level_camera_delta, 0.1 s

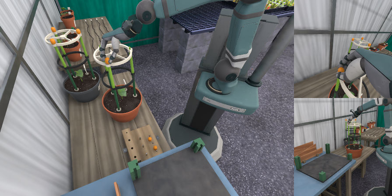R -164 344 528, -29 86 -42, -86 -4 51, 13, tips 15 31 124, 25 57 126, 6 62 125. Base. Camera 813, 1 74 67, 100 -1 0

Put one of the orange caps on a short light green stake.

R500500500500500500487t500504499i499498499m500498499 B500500500
